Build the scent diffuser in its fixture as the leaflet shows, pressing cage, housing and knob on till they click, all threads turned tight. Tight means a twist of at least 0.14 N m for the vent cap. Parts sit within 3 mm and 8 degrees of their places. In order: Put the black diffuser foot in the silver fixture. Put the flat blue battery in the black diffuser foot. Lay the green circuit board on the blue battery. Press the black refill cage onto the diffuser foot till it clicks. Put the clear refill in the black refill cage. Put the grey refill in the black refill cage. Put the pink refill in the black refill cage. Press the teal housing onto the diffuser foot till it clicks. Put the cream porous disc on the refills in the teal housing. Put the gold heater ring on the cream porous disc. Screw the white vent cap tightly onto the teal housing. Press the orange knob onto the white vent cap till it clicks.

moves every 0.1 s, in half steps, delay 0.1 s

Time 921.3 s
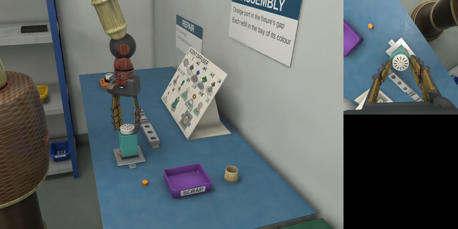C527 R463635496499600500401499515060e422469486

R498496498500450498500
R498496498500476498500
R498496498500492500500
hold
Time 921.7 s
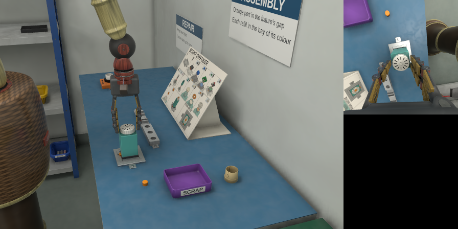C527 R463634496500600500401500484060e421469486

hold
hold
hold
R498498498502500500487
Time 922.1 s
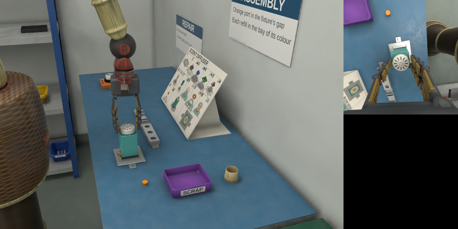C527 R463634496500600500401500483060e421469486

hold
R498498496
R498498496500504498500
R498498498500522498500
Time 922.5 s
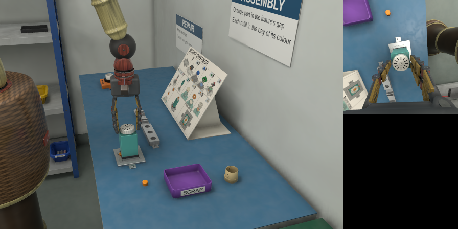C527 R463635495500600500401500483060e422469486

R498498498500544500500
R498498498500570500500
R498500498500586500500
R498500498500598500500
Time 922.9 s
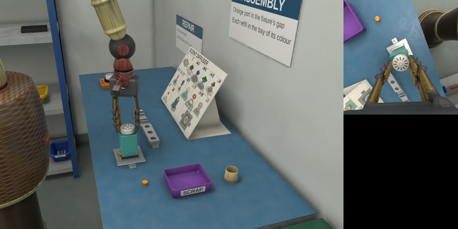C527 R463635495500600500402500519050e422469486

R498500498502604500495
R498500498502606500500
R498500498502606500500
R498500498502606500500
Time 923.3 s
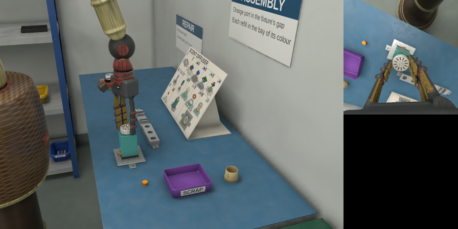C527 R463635495500600500445500584050e422469486

R498500498502608500500
R500500498502608500500
R500500498502608500500
R500500498502606500500
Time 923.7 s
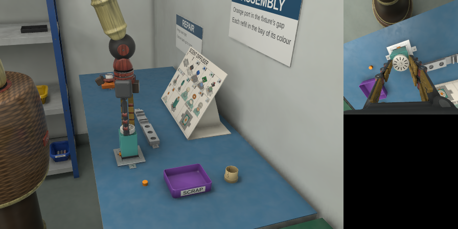C527 R463635495500600500517500599049e422470486

R498500498502606500500
R498500498502606500500
R498500498502608498500
R500500498500608498500
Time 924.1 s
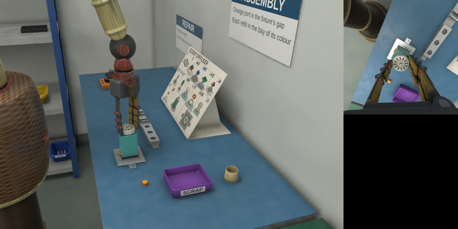C527 R463635495499600500572501569049e422470486

R500500500500608498500
R500500498500606498500
R500500498502606498500
R500500498502602498500
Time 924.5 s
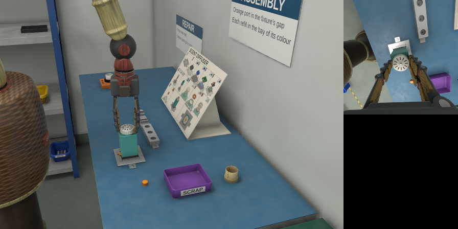C527 R463635496499600500600501502049e422470486

R500500498500596498500
R498500498500578498500
R498500498500558498500
R498500496500532498500
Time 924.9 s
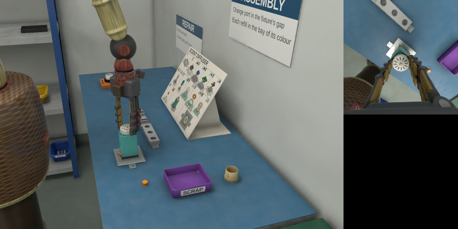C527 R463635496499600500583501445049e422470486

hold
hold
hold
R498500498500522498500
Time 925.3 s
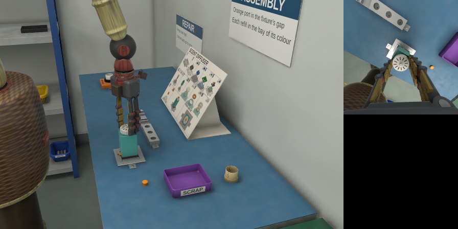C527 R463635496499600501578501437049e422470486

R498500498500542498500
R498500498500536498500
hold
hold
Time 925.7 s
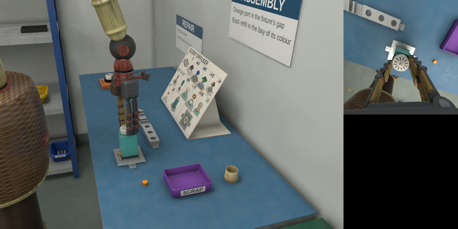C527 R463635496499600501564501423049e422470486

hold
R498498496500500500510
hold
R500498498
hold
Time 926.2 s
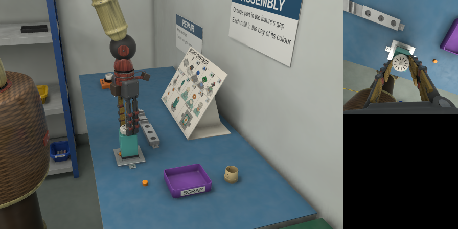C527 R463635495499600501563501423054e422470486

hold
hold
hold
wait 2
R498476496
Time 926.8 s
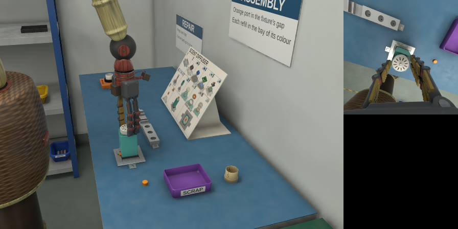C527 R463635496499600501563501423059e422470486

R498458496
R502454490
R505468480500498500500
R513476462500494500500
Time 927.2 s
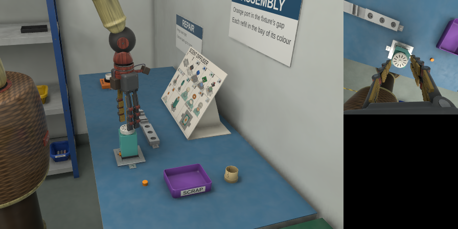C527 R464629495500600501564501423059e419466485

R522480447500490500500
R530484427500484500500
R537492411500478500500
R541506399500472500500
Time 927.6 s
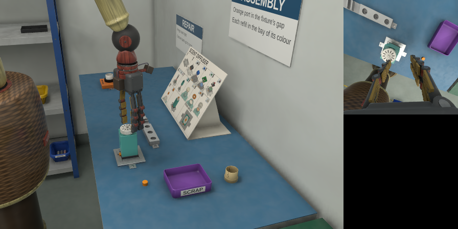C527 R468626483499600501570501429059e418464479

R543524395498468500500
R539546403498468500500
R533564419498470498500
R524584439498472498500
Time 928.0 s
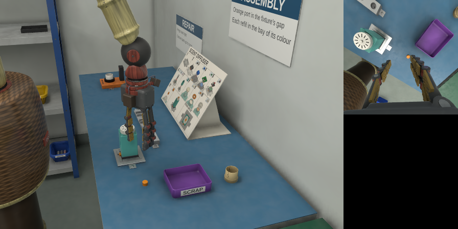C527 R477632464499600502583502445059e426469467

R515594456498474498500
R509590476498480498500
R502576490498488498500
R498546498498494498500
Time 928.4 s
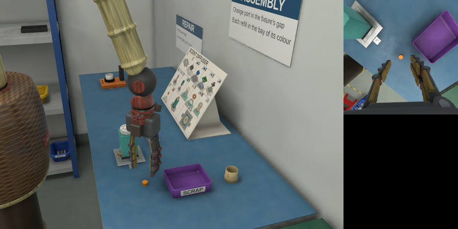C527 R481650456499600501591501459059e437483461

R496520502
R500500502
hold
hold
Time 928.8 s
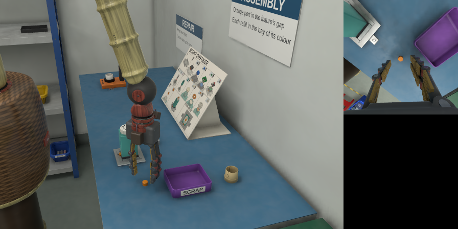C527 R481655456499600501592501460059e440489460

hold
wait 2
R498498502
hold
hold
